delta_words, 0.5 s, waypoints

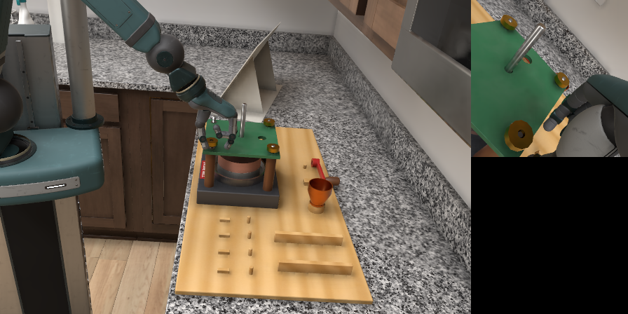R -8 463 885, 0 100 0, 99 0 12, 20, tips 15 22 125, 15 71 125, 7 44 74. Base. Camera 1556, 4 49 87, 100 -8 0

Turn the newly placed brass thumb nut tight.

R left 15 down 1 away 50 ccw 7 close 1t502501499i500499500m500500500 B500500500
